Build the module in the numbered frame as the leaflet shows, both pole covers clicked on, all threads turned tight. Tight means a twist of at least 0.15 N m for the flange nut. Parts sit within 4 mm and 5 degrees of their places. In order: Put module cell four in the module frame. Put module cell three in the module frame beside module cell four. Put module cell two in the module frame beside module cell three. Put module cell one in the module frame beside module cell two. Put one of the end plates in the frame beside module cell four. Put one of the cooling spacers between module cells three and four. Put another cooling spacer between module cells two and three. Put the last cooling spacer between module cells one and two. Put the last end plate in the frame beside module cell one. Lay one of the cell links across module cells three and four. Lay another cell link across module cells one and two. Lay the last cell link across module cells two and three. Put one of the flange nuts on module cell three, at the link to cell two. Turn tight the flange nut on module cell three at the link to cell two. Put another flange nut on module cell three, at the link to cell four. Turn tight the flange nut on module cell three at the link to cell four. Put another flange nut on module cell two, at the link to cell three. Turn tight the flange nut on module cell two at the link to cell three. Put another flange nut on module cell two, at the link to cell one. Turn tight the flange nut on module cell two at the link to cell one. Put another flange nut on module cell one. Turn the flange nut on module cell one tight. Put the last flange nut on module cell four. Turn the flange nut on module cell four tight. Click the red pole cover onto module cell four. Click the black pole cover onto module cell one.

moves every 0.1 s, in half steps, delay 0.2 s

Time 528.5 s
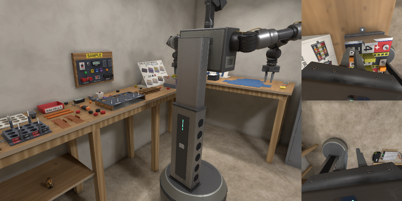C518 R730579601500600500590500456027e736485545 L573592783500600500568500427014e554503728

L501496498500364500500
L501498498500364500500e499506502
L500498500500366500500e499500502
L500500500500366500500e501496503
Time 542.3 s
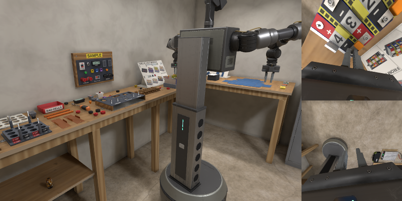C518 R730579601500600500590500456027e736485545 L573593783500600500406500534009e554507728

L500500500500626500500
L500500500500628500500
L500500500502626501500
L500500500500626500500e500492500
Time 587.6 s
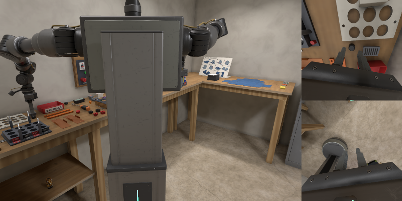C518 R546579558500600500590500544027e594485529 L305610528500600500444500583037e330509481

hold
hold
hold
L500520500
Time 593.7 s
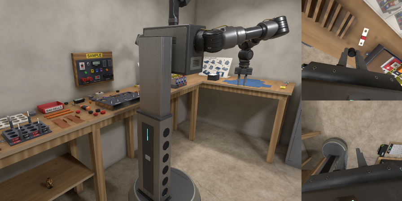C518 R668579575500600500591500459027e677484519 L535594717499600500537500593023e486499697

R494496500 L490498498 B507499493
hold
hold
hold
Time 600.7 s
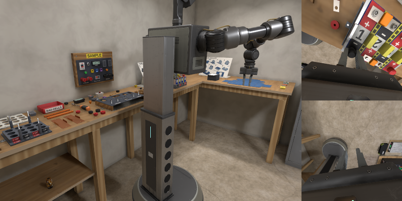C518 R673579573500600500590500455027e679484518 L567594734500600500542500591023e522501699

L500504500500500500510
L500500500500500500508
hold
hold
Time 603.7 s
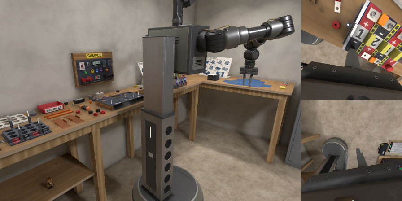C518 R672579572500600500590500455027e679484518 L567590733500600501542499591000e522499699

hold
L501512503
L501496503497502501533
L502492501
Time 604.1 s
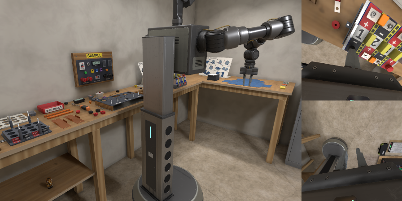C518 R672579572500600500590500455027e679484518 L567590733500600501542499591000e522500699

hold
hold
hold
hold
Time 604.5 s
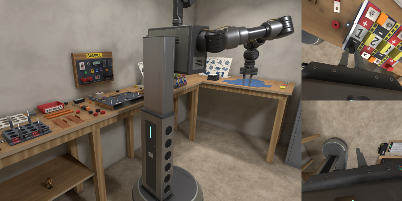C518 R673579573500600500589500455027e679484518 L567589734499600500543500590033e522499699

L499504502
L499514502
L499524502
L500524500
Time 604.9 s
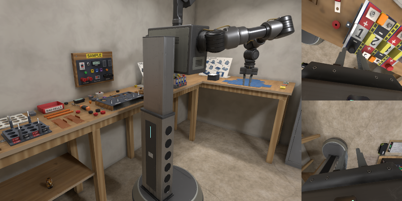C518 R673579573500600500589500455027e679484518 L567590734500600500543500590033e521499699

L501518498
hold
hold
L500500500
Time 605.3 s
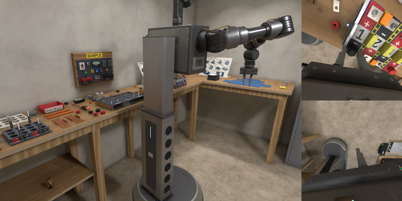C518 R673579573500600500590500455027e679484518 L567594734499600500543500590033e522501699

L500500500500500500467
hold
hold
hold
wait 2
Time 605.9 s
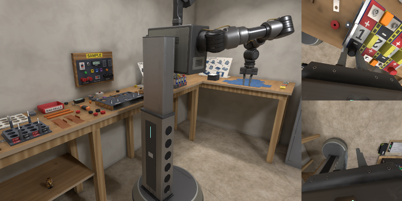C518 R673579573500600500590500455027e679484518 L567594733499600500543500590023e522501699

hold
hold
L499496502
hold
L499494502
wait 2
L499494502501498498511
hold
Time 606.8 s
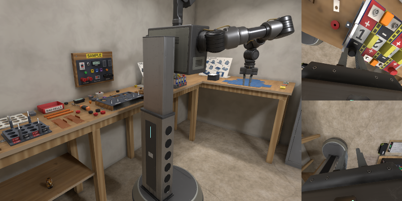C518 R673579573500600500589500455027e679484518 L567594733499600500543500590022e522501699

hold
hold
hold
hold
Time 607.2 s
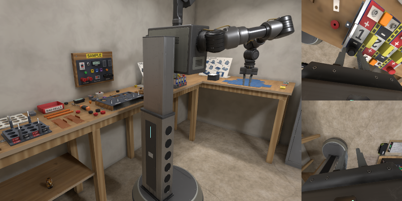C518 R673579573500600500590500455027e679484518 L567593734500600500542500591033e521501699

hold
L499472497
L497446490500500500509
L489424463
L476428430500500500520e435444506
L463450399e419440504
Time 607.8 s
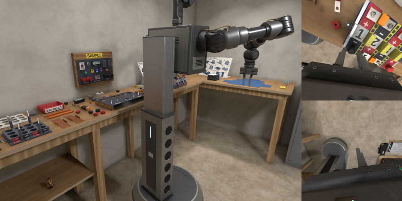C518 R673579573500600500590500455027e679484518 L566587733500600500542500591033e518496699

L456478379499500502513e424458502
L452498371e428484502
L456502377497500501505e446498500
L465504400
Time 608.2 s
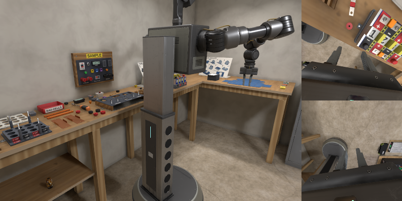C518 R673579573500600500589500455027e679484518 L560578713500600501542499591065e503488700

L474502425
L485502457
hold
L499502497
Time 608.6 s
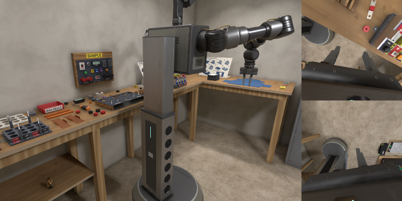C518 R673579573500600500590500455027e679484518 L553579695500600500542500591070e497488700

L500502500500500500500
hold
hold
hold
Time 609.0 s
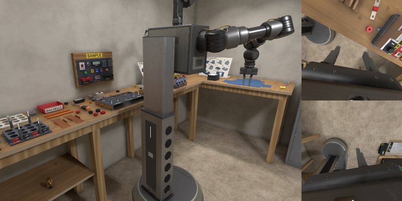C518 R673579573500600500590500455027e679484518 L553579695500600500542500591070e497489700

hold
hold
hold
hold
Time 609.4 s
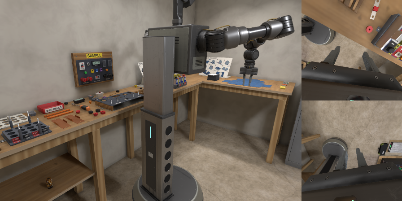C518 R673579573500600500590500455027e679484518 L553579695500600500542500591070e497489700

hold
hold
hold
hold
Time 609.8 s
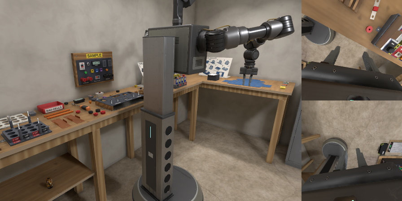C518 R673579573500600500590500455027e679484518 L553579695500600500542500591070e497489700

hold
hold
hold
hold
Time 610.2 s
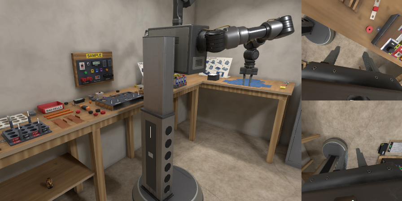C518 R673579573500600500590500455027e679484518 L553579695500600500542500591070e497489700

done
